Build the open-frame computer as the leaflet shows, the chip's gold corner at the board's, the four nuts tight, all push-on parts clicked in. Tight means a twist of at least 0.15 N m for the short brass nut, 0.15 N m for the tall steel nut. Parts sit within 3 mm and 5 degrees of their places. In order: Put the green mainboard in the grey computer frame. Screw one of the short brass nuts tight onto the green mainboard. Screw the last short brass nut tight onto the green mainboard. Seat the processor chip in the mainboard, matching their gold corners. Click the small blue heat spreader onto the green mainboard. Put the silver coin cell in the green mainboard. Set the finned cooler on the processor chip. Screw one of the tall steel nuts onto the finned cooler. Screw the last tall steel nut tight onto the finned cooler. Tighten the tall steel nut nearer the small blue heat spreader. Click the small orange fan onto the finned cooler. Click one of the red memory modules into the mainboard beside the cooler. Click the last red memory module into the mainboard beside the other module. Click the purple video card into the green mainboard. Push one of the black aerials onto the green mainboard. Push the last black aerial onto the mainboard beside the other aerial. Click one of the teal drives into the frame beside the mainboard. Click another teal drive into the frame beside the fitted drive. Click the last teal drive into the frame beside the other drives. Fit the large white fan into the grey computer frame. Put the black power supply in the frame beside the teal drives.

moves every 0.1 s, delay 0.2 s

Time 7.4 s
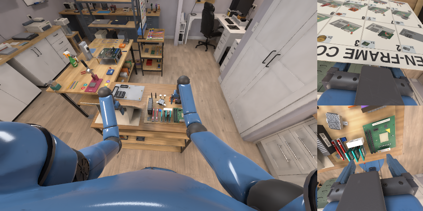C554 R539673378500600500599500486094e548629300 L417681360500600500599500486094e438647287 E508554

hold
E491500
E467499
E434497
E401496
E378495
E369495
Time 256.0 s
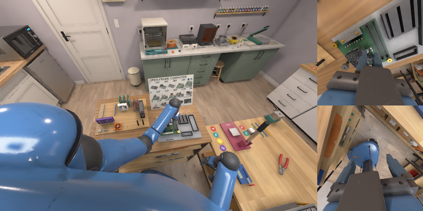C552 R580691273500600500582500442094e545654204 L526695358500600500566500425020e479646294 E520552

L500499500500553500500
L500499500500552500500
L500499500500553500500
L500499500500553500500
L500499500500553500500
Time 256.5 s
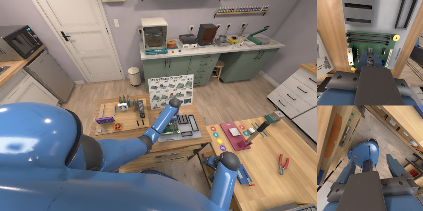C552 R580691273500600500582500442094e545654204 L526695358500600500481500402020e479646294 E520552

L500499500500553500500
L500499500500553500500
L500499500500553500500
L500499500500553500500
L500499500500553500500
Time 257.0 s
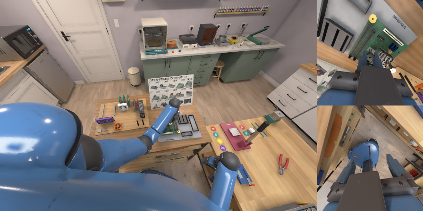C552 R580691273500600500582500442094e545654204 L526695358500600500403500476020e479646294 E520552

L500499500500553500500
L500499500500541500500
L500499500500519500500
hold
hold
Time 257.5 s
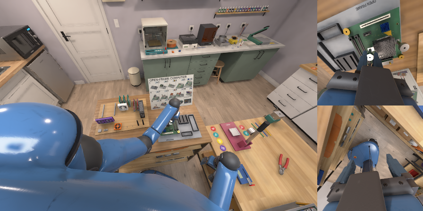C552 R580691273500600500582500442094e545654204 L526695358500600500409500542020e479646294 E520552

hold
hold
hold
hold
L500498500
hold
hold
L500498500500500500510
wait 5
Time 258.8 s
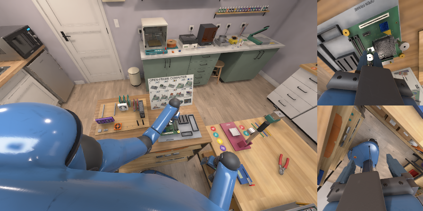C552 R580691273500600500582500442094e545654204 L527694358500600500409500542030e479646294 E520552

L499501500500488500500
L499501500500465500500
L500500500500451500500
L500500499500447500500
L500500499500446500500
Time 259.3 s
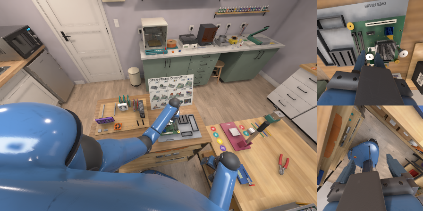C552 R580691273500600500582500442094e545654204 L526694358500600500401500488030e479646294 E520552

L500500500500446500500
L500499500500447500500
L500499500500447500500
L500500500499446500500
L500500500499446500500
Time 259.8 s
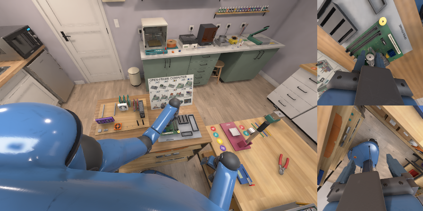C552 R580691273500600500582500442094e545654204 L526694358500600500460500408030e479646294 E520552

L500500500500446500500
L500500500500446500500
L500499499500446500500
L500499500500447500500
L500500500500447500500
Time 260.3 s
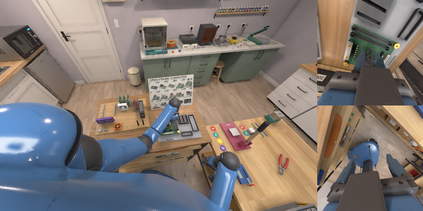C552 R580691273500600500582500442094e545654204 L527694358500600500551500414030e479646294 E520552

L500500500500446500500
L500500500500446500500
L499500500500447500500
L500499500500447500500
L500499500500446500500
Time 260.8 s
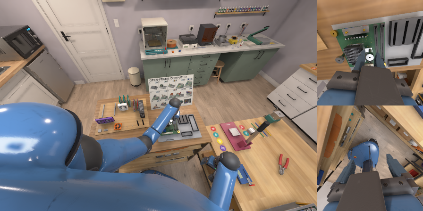C552 R580691273500600500582500442094e545654204 L526694358500600500600500500030e479646294 E520552

L500500500500446500500
L500500500500446500500
L500500500500446500500
L500500499500446500500
L500499500500447500500
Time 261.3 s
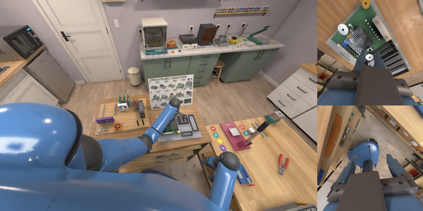C552 R580691273500600500582500442094e545654204 L526695358500600500541501591030e479646295 E520552

L500499500501447500500
L500500500501459500500
L500500499500481500500
hold
hold
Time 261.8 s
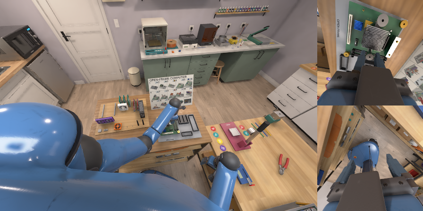C552 R580691273500600500582500442094e545654204 L526694358500600500473500596030e479646294 E520552

L500500500500500500470
hold
hold
hold
hold
hold
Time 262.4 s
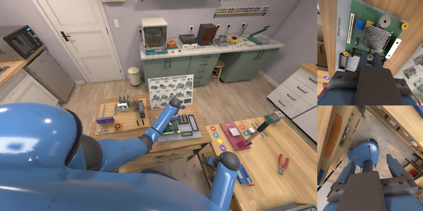C552 R580691273500600500582500442094e545654204 L527694358500600500473500596020e479646294 E520552

L500499500500512500500
L500499500500534500500
L500499500500548500500
L500499500500552500500
L500499500500553500500
L500499500500553500500
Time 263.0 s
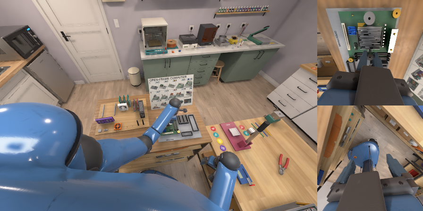C552 R580691273500600500582500442094e545654204 L526694358500600500527500596020e479646294 E520552

L500499500500553500500
L500499500500552500500
L500499500500553500500
L500499500499553500500
L500499500499552500500
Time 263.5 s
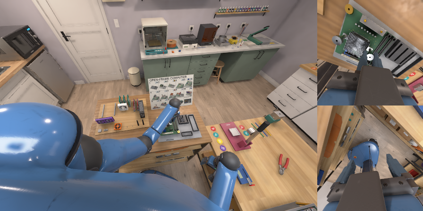C552 R580691273500600500582500442094e546654204 L527695358500600500596500527020e479646294 E520552

L500499500500552500500
L500499500500553500500
L500499500500553500500
L500499500500553500500
L500499500500553500500
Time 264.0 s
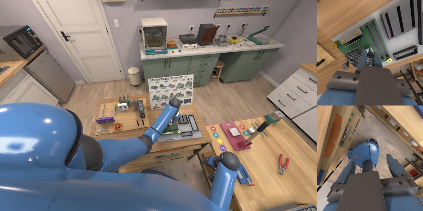C552 R580691273500600500582500442094e546654204 L526695358500600500566500425020e479646294 E520552

L500499500500553500500
L500499500500552500500
L500499500500552500500
L500499500500553500500
L500499500500553500500
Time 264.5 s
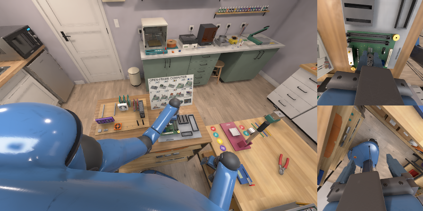C552 R580691273500600500582500442094e545654204 L526695358500600500481500402020e479646294 E520552

L500499500500553500500
L500499500500541500500
L500499500500520500500
hold
hold
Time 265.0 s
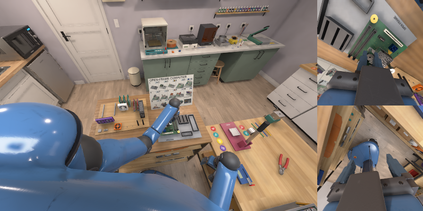C552 R580691273500600500582500442094e545654204 L526695358500600500412500452020e479646294 E520552

L500499500500501500512
hold
hold
hold
hold
hold
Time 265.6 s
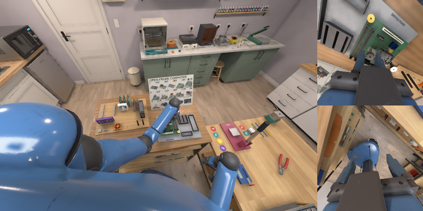C552 R580691273500600500582500442094e545654204 L526694358500600500412500453032e479646294 E520552

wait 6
L500494500
L499488499500499500503
L496482499500492500500
L492481499500484500500
L488487499500474500500
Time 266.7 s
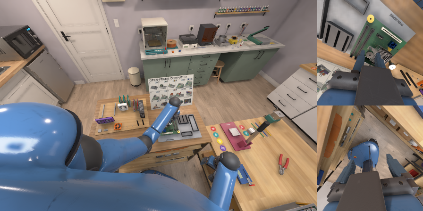C552 R580691273500600500582500442094e545654204 L526690358500600500415500448035e479646295 E520552

L484494498500466500500
L482498498500462500500
L482500498500460500500
L482502497499459500500
L482501497500459500500
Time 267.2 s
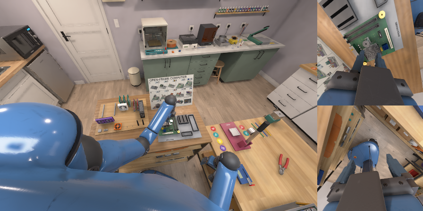C552 R580691273500600500582500442094e546654204 L516686357500600500471500404035e475648292 E520552

L481501497500459501500
L481501498500460500500
L483501498500463500500
L485502498500468500500
L489502498500477500500
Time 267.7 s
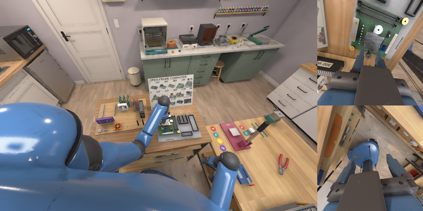C552 R580691273500600500582500442094e546654204 L507687355500600500538500408035e469650288 E520552

L494502499499486500500
L498501500499493500500
hold
hold
L500506500
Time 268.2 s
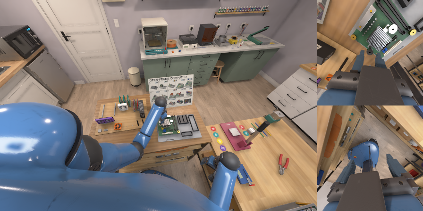C552 R580691273500600500582500442094e545654204 L504688355500600499561499420035e468651287 E520552

L500513500
L499516500
L499514500
L500508499
hold
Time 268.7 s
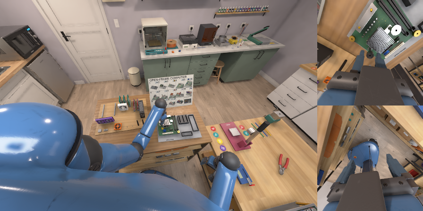C552 R580691273500600500582500442094e546654204 L504694355500600499560499420035e467652286 E520552

hold
L500500500501500500465
hold
hold
hold
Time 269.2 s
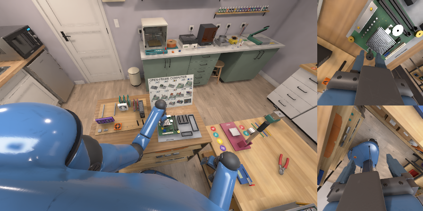C552 R580691273500600500582500442094e545654204 L504695355500600500560500420028e467652285 E520552

hold
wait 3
L500499500500515500500
L500499500500531500500
L500499500500536500500
L500499500500536500500
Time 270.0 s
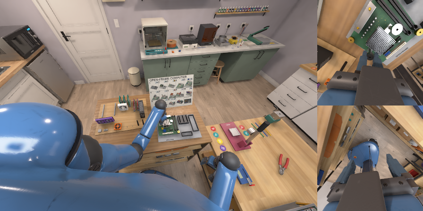C552 R580691273500600500582500442094e546654204 L504695355500600500546500411020e467652285 E520552

L500499500500536500500
L500499500500534500500
L500499500500521500500
L500499500500508500500
hold
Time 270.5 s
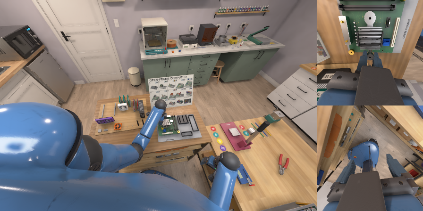C552 R580691273500600500582500442094e546654204 L504695355500600500483500401020e467652286 E520552

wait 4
L501498500
hold
hold
L500498500500516500500
L500498500500529500500
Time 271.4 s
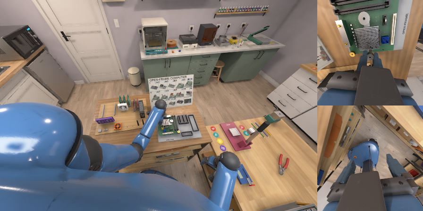C552 R580691273500600500582500442094e546654204 L504695355500600500481500402020e467652286 E520552

L500498500500521500500
hold
hold
hold
hold
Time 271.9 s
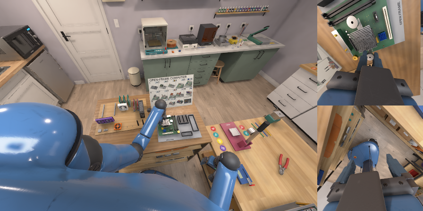C552 R580691273500600500582500442094e545654204 L504695355500600500455500411020e467652286 E520552

hold
hold
hold
L501497500500501500512
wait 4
L499501499
hold
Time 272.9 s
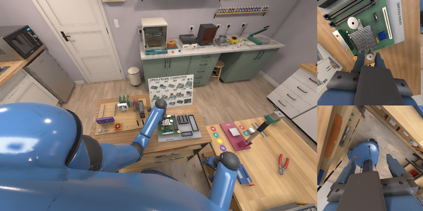C552 R580691273500600500582500442094e545654204 L504694355500600500455500411032e467652286 E520552

hold
hold
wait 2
L500501499
hold
hold
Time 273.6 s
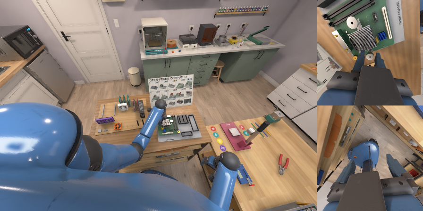C552 R580691273500600500582500442094e545654204 L504694355500600500455500411032e467652286 E520552

L500500500
hold
L500499500
L500494500
L499487500501500500539
L494480500501499500500
L486478500502497499500
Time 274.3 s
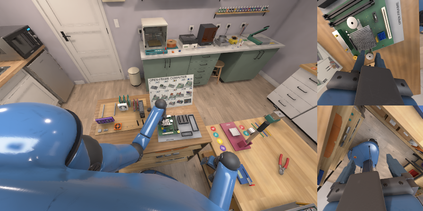C552 R580691273500600500582500442094e545654204 L504692355500600500455500411032e467652286 E520552

L472485500502495499500
L460495500501493500500
L452499500501491500500
L449500500501491500500
L448501499501491500500
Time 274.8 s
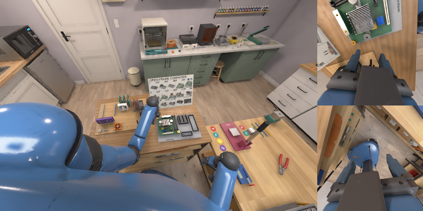C552 R580691273500600500582500442094e546654204 L483685355501600504466504406071e461653282 E520552

L448501499501491501500
L448500500500491501500
L448501500500490501500
L448505499499490501500
L449509499498491501500
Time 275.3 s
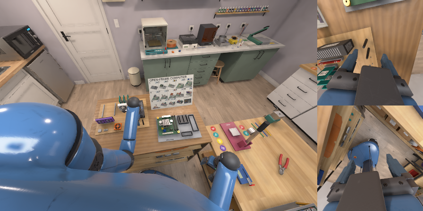C552 R580691273500600500582500442094e545654204 L454686355501600505484505401071e454655277 E520552

L450513500497491501500
L451516499497491500500
L451518499498492500500
L452519500499492501500
L456518500500492501500
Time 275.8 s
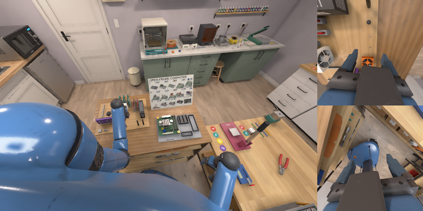C552 R580691273500600500582500442094e545654204 L426695354501600500501500400071e449654279 E520552

L462517500500493501500
L475515500500496501500
L488511501500498501500
L496506501
hold
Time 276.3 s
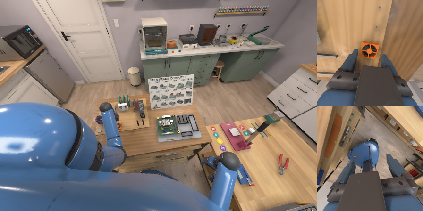C552 R580691273500600500582500442094e546654204 L412702354500600499510499400071e445653282 E520552

hold
hold
L500509500
L500517500
L500518500
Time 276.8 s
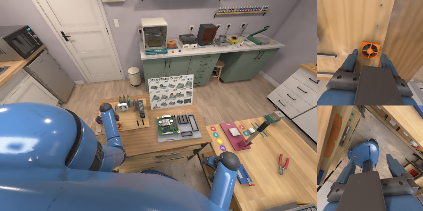C552 R580691273500600500582500442094e546654204 L412704354500600499510500400071e444653282 E520552

L500516500
L500510500
hold
L500499500501499500500
L500499500501499500460
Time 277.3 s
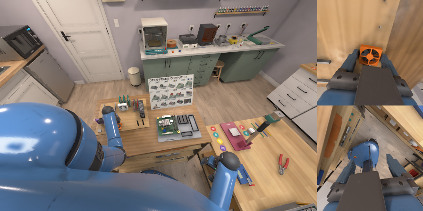C552 R580691273500600500582500442094e546654204 L412711354500600499510499400071e444653281 E520552

L500500500500500500460
L500500500500500500460
hold
L500499500500500500460
L500499500500500500460
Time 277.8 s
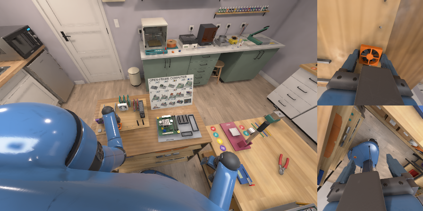C552 R580691273500600500582500442094e546654204 L412711354500600500511500401057e445653281 E520552

L500499500500500500490
L500500500500500500490
L500500500500500500490
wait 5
L500494500
L503486500
L514479500
L525474500
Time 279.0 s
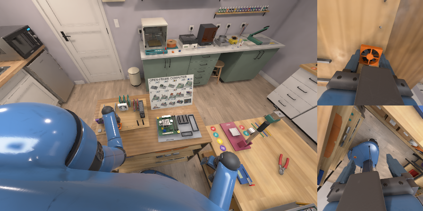C552 R580691273500600500582500442094e546654204 L413708354500600500511500401057e445653281 E520552

L534472500
L541472500
L544472501501500500500
L544473502503500500500
L545476502504500499500
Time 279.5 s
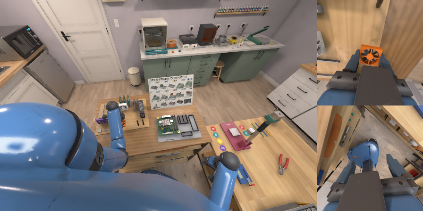C552 R580691273500600500582500442094e545654204 L432693355499600501511501401057e450654278 E520552

L547480502505500499500
L550487502503500499500
L552493501501500498500
L552497501
L552499502500500498500
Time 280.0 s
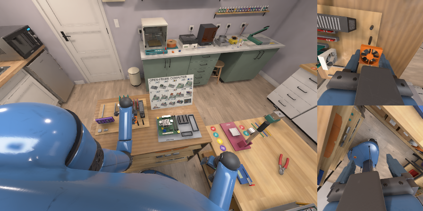C552 R580691273500600500582500442094e546654204 L456684356499600507511507401057e455655277 E520552

L552500502499500498500
L553500501
L553500500498500499500
L552501500
L552500501498499499500
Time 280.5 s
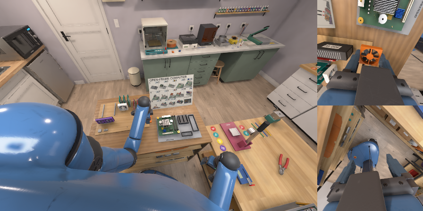C552 R580691273500600500582500442094e546654204 L488683356501600506511506401057e462653282 E520552

L551501501497499500500
L544507500497500501500
L535512500497500501500
L520514500498500500500
L507512500
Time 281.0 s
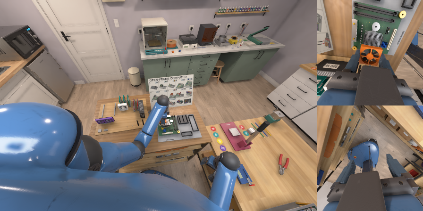C552 R579691273500600500582500442094e545654204 L511686356500600501512501401057e472649290 E520552

L501507500
hold
L500500500
hold
hold
